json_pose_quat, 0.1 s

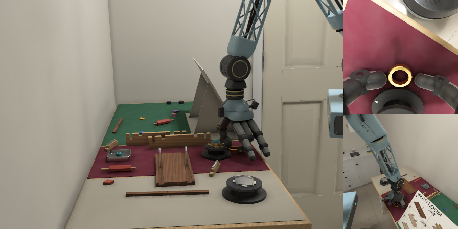R 469 161 10, 0 0 -100, -75 66 0, 41, tips 0 -33 158, 30 124 157, 0 31 161, -30 124 157. Base. Camera 225 1454 468, 33 -91 -25, -94 -33 -4
{"arm": {"position": [0.469, 0.161, 0.010], "rotation": [0.001, -0.415, 0.910, 0.001], "gripper": 0.041, "thumb": [0.000, -0.033, 0.158], "index": [0.030, 0.124, 0.157], "middle": [0.000, 0.031, 0.161], "ring": [-0.030, 0.124, 0.157]}, "base": [0.000, 0.000, 0.000]}

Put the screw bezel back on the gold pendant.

{"arm": {"gripper": 0.038, "thumb": [0.000, -0.030, 0.158], "middle": [0.000, 0.029, 0.161], "ring": [-0.030, 0.125, 0.157]}}
